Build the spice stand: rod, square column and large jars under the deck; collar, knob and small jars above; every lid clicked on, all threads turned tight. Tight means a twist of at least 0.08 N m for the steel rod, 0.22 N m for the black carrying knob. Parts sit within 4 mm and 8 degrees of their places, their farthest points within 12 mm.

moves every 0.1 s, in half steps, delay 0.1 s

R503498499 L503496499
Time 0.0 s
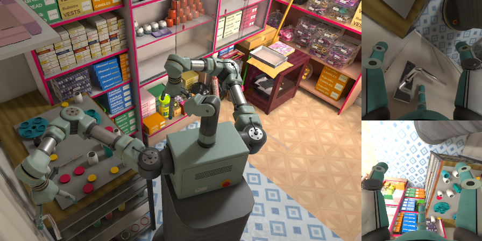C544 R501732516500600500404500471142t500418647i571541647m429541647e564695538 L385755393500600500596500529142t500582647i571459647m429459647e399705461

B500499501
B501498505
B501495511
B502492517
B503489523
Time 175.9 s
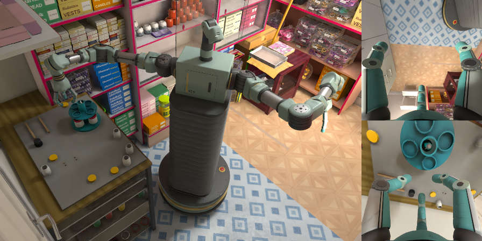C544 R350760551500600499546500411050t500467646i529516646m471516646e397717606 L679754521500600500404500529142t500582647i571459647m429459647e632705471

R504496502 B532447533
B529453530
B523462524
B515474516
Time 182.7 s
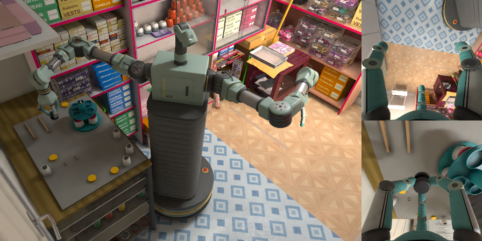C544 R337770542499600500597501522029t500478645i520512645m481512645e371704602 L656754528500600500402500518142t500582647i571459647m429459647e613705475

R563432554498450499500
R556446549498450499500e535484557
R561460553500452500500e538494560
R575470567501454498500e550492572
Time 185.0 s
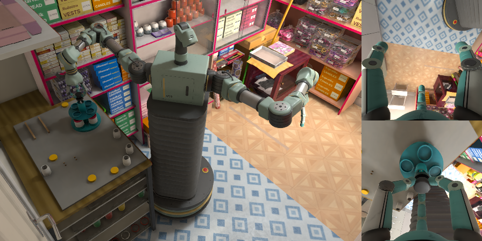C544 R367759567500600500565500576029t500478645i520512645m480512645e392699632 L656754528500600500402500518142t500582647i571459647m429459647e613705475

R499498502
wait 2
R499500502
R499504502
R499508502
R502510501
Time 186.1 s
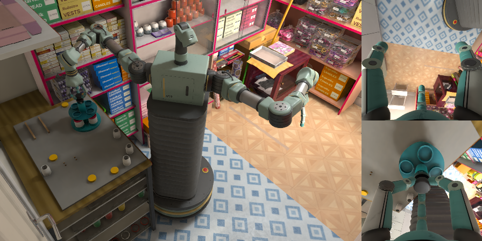C544 R366761567500600500565500576029t500478645i520512645m480511645e392701632 L656754528500600500402500518142t500582647i571459647m429459647e613705475

R499512502
R501498503
hold
hold
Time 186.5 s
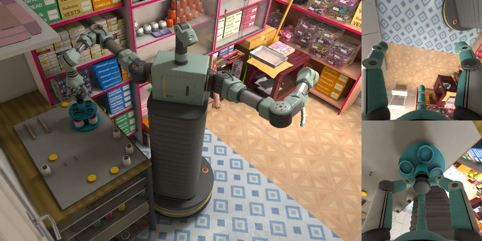C544 R366762567500600500565500576029t500478645i520512645m480511645e391701632 L656755528500600500402500518142t500582647i571459647m429459647e613705475

hold
hold
hold
R499498502499500502500
R499496502
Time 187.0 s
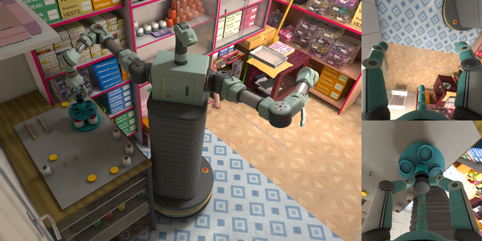C544 R367762567500600500565500576029t500478645i520512645m480511645e391701632 L656754528500600500402500518142t500582647i571459647m429459647e613705475

hold
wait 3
R501500503
R502502501
R502506501
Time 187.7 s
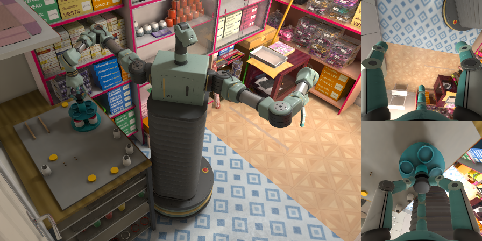C544 R366762567500600500565500576029t500478645i520512645m480511645e392701632 L656754528500600500402500518142t500582647i571459647m429459647e613705475

R502508501
R501498503
hold
hold
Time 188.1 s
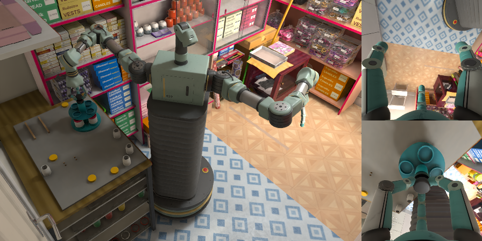C544 R367762567499600500566501576029t500477645i520512645m480511645e392701632 L656755528500600500402500518142t500582647i571459647m429459647e613705474

R499498502
hold
hold
R501498503498500499500
hold
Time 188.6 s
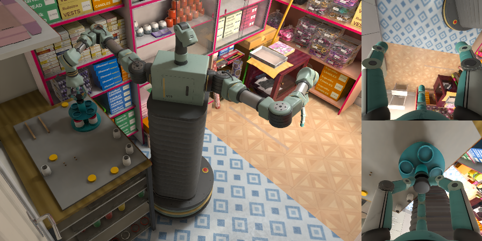C544 R367762567500600500565500576029t500477645i520512645m480511645e392701632 L656754528500600500402500518142t500582647i571459647m429459647e613705475

hold
Ri468479475m532479476
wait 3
R499502502
R499506502503500499500
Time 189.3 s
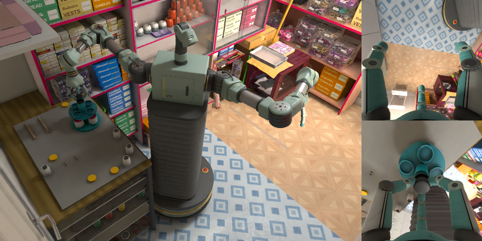C544 R367762567500600499565500576029t500477645i520511645m480511645e392701633 L656754528500600500402500518142t500582647i571459647m429459647e613705475

R499510502
R499498502500500500500
hold
hold
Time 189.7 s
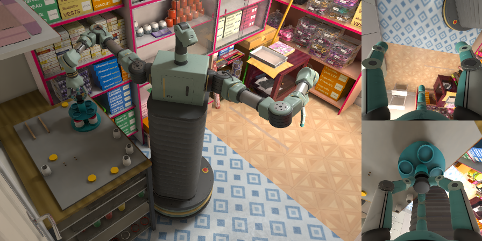C544 R367763567501600500565500576029t500477645i520511645m480511645e391701632 L656754528500600500402500518142t500582647i571459647m429459647e613705475

hold
hold
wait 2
R499498502502500501500
R497498501
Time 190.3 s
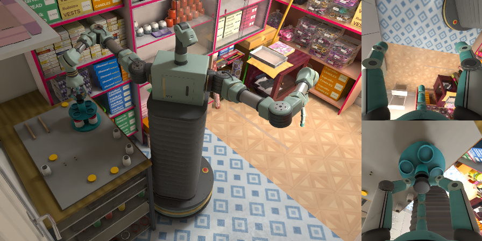C544 R367763567500600500565500576029t500477645i520511645m480511645e392701632 L656754528500600500402500518142t500582647i571459647m429459647e613705475

R497502501
R497504501
R497508501
R499498502
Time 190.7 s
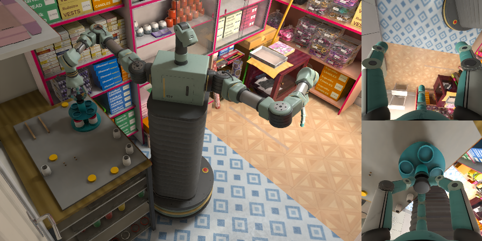C544 R367763567500600500565500576029t500477645i520511645m480511645e391701632 L656755528500600500402500518142t500582647i571459647m429459647e613705475

hold
R499494502500500500500
hold
hold
hold
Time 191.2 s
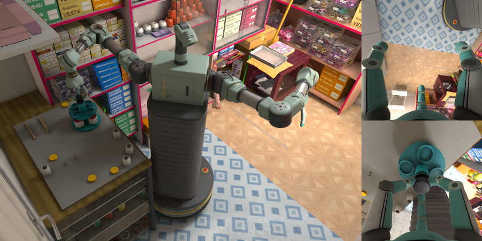C544 R367763566500600501565499576029t500477645i520511645m480511645e391701632 L656754528500600500402500518142t500582647i571459647m429459647e613705474

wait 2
R501496503m531478477
hold
R501500503
R501506503
R501510503
hold
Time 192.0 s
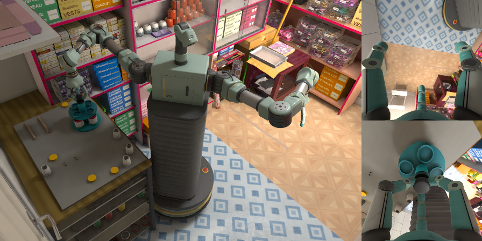C544 R367763567500600501565499576029t500477645i520511645m480511645e391701632 L656754528500600500402500518142t500582647i571459647m429459647e613705474

hold
R499498502
hold
hold
hold
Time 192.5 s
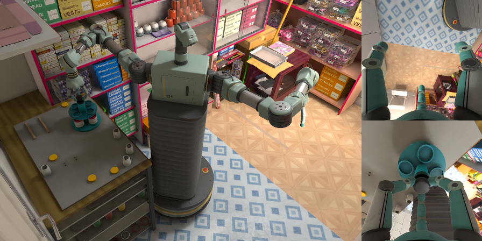C544 R367764567500600500565500576030t500477645i520512645m480511645e391701632 L656754528500600500402500518142t500582647i571459647m429459647e613705474

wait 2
R498498504500544500500
R498498504499586502500
R498498504499624502500e511442490
R498498504500636500500
R498500504500640500500
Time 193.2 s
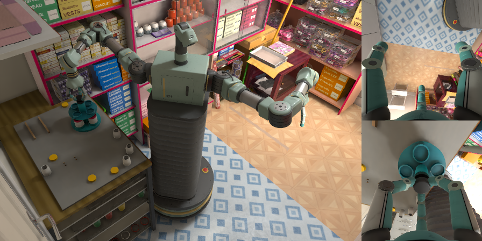C544 R367764567500600500587500549030t500477645i520512645m480511645e392696631 L656754528500600500402500518142t500582647i571459647m429459647e613705474

R498500504498640499500e513436482
R498500504500640500500
R497498505500640500500
R497500505500640500500e512434470
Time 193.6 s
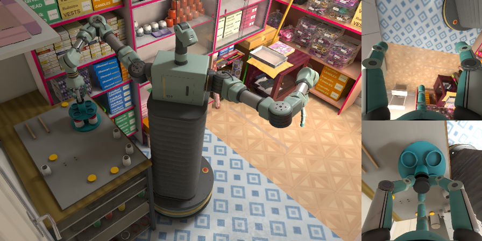C544 R367764567500600500597500475030t500478645i520512645m480511645e394686629 L656755528500600500402500518142t500582647i571459647m429459647e613705474

R497500505500640500500
R498500504498640499500
R498500504498640499500
R498500504498640499500e513434453
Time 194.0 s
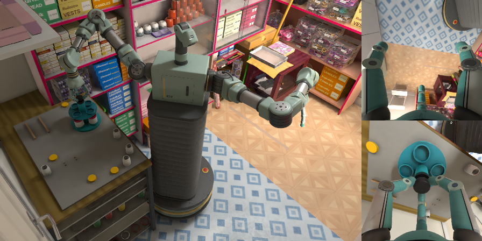C544 R367764567500600500552500414030t500478645i520512645m480511645e396675623 L656755528500600500402500518142t500582647i571459647m429459647e613705475

R498500504500640500500
R498500504500638500500
R500500504500638500500
R500500504498640499500
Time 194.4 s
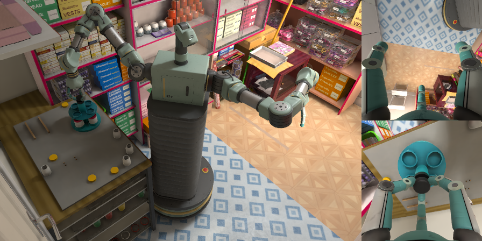C544 R367764567500600500478500403030t500477645i520512645m480511645e398664615 L656755528500600500402500518142t500582647i571459647m429459647e613705475

R498500504498640499500i469478476e509460449
R498500504498640499500e503480470
R499500502498640499500e501494489
R501500503500640500500e499496493
